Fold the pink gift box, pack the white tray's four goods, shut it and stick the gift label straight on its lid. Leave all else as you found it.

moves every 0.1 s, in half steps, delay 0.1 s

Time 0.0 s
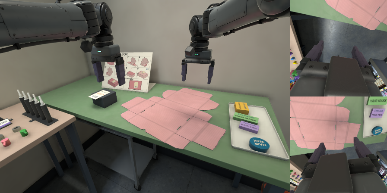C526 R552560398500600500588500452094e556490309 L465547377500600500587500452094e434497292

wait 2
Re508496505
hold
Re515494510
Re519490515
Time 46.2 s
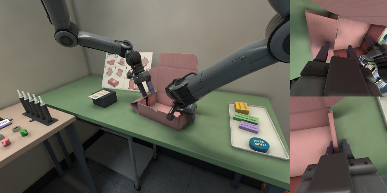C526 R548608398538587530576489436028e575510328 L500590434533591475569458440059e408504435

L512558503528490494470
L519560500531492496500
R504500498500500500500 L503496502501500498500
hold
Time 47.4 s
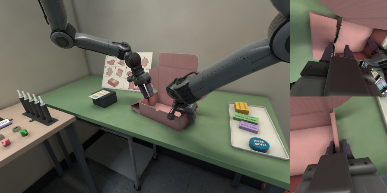C526 R549608398537588530576489436028e576510327 L500593435534593485571464439046e405504432

hold
hold
R500504500501502498500 L492476505502500508500
R501506503502502497500 L487454509505502518500
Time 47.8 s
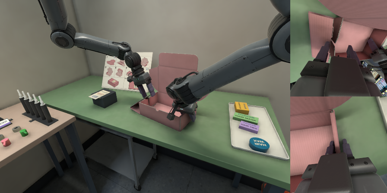C526 R549608398538588530576489436028e576510327 L499592435533593485571465439059e405504432

R501510503503502495500 L486458515508502524500
R501512503 L484474514509504527500
R502514504503502495500 L484482514510504528500
R502516504503504495500 L483484515510504528500e553490529
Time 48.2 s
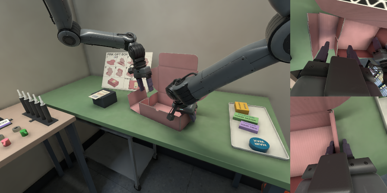C526 R549608398539587530576488435028e575510328 L496584438516598491574482435059e411503436

R502516504503504495500 L488488511507502519500e537488524
hold
R501516506
hold
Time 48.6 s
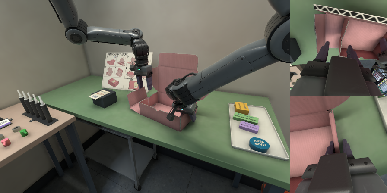C526 R549608397539587530575488435028e575510328 L495582439505600495575493434059e418501440

hold
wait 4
L468502527496500495465e463476521
L440506552492500490500e431462527
L428510563492500490500e426466515
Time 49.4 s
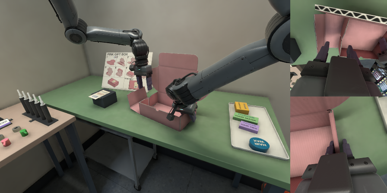C526 R549608397539587530575489435028e575510328 L493583441506600494575491434059e415500442

L439518551492500490500
L464546529
L491566506499500497500
L503548495
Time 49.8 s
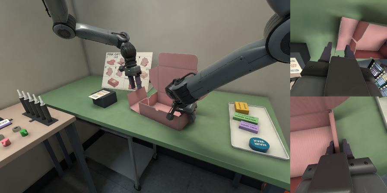C526 R549608398539587530575489435028e575510328 L481588452512599489574483435036e404495443

hold
hold
L497500501500500500476
hold
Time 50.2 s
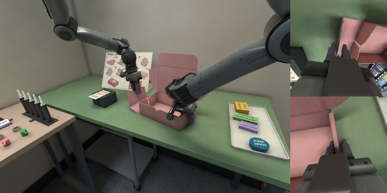C526 R549608398539587530575488435028e575510328 L481594452513598488574482435024e406497442

hold
hold
hold
hold
hold
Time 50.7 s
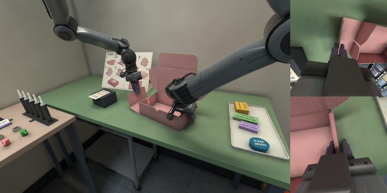C526 R549608398539587530575488435028e575510328 L481594452513598488574482435003e405497442

hold
L501498498
L505484496503500502500
L511470490506502506500
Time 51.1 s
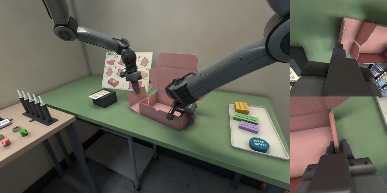C526 R549608398539587530575488435028e575510328 L481594452512599489574483435002e406497442

L520460484508502510500
L527456477510502511500
L535456468510502511500e546504513
L544458462510500511500e563496524
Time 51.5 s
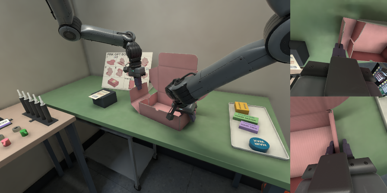C526 R549608398539587530575488434028e575510328 L486585448504600497575495434002e410497443

L550468456510502511500e579488529
L550478456508502510500e587484527
L545488460507502507500e580480523
L535498468504502505500e567476522
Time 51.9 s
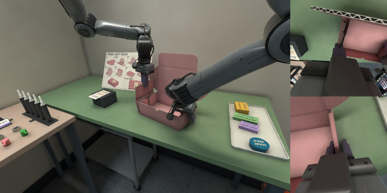C526 R549608398539587530575489435028e575510328 L496578439494600505575508434002e428495448

L519502481e536484514
hold
hold
hold
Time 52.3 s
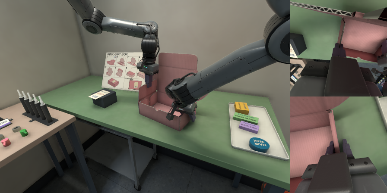C526 R549608398539587530575488435028e575510328 L499578436492599507575511434002e437492451

L499504497498502499540
L499504497498502499540
L499504497498500499540
L499504497498500499540
L500500500499502497540
L499500502501502498531
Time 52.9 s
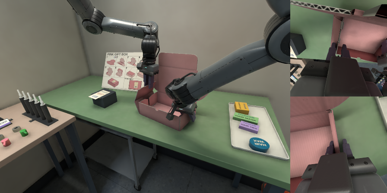C526 R549608398539587530575488435028e575510328 L499578436492599507575511434029e437492451

L497500501500500500500
hold
hold
hold
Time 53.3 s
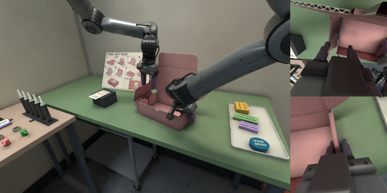C526 R549608398539587530575488435028e575510328 L499578436492599507575510434060e437492451

L489494510498500496500e482486513
L473482523492500490500e450464534
L463482531486500484500e422458536
L463494528481500481500
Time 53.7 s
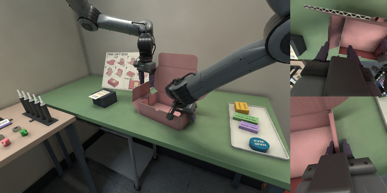C526 R549608398539587530575488435028e575510328 L496576439497600503575504434060e432488455

L467502526479500477500
L469502525480500475500
L477502521486500481500
L489502510494500491500
